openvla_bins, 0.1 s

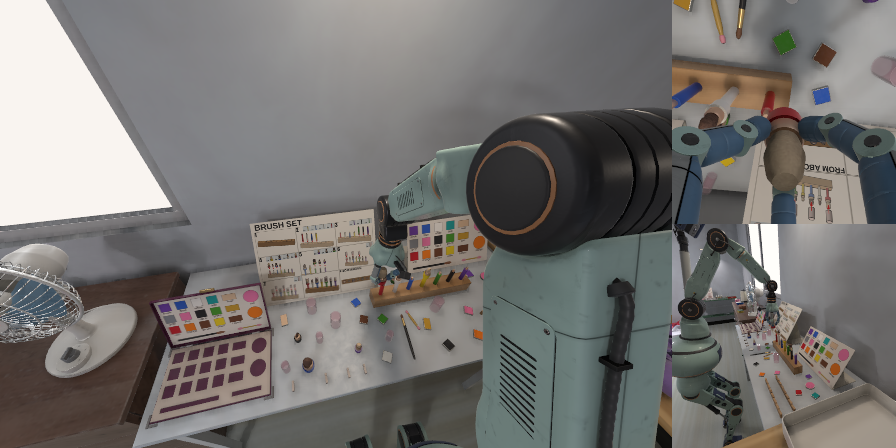R 140 157 683, 1 75 66, -98 -13 16, 23, tips 0 -20 146, 17 11 146, -17 9 145. Base. Camera 730, 0 -75 -67

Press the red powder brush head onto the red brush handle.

131 129 134 128 133 132 16 128 128 128 128 128 128 128 128 129 128 128 128
